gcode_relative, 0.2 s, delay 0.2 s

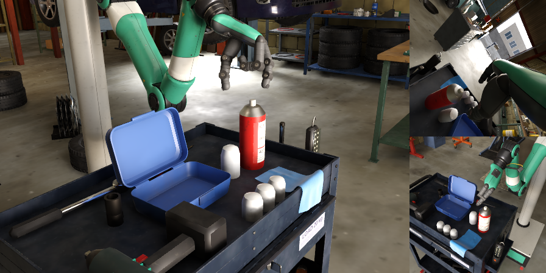R 695 -125 1219, 22 -35 -91, 97 21 15, 56, tips 21 6 153, 21 110 154, 8 54 93. Camera 1258 -939 1476, -60 70 -37, 77 64 -3

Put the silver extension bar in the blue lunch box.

G91 G1 X-0.5 Y38.6 Z-20.2 A-4.6 B1.3 C1.8 S38.4
M100 (thumb) 0.2 10.4 0.6
M100 (index) 0.5 -10.9 0.7
M100 (middle) -1.0 0.1 0.5
